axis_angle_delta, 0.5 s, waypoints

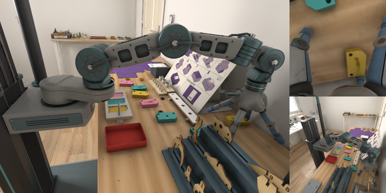R 719 -247 819, 0 0 -100, 86 51 0, 160, tips 0 -93 158, 124 0 138, 0 94 157, -124 0 138. Base. Camera 233 -639 1186, 23 86 -46, 97 -23 5

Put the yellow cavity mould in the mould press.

position: -1.7 -0.7 0.1; rotation: 0.26 0.22 0.94 3.2; thumb: 0.0 -0.1 0.0; index: -0.1 0.0 0.1; middle: 0.0 0.0 0.0; ring: 0.1 0.0 0.1
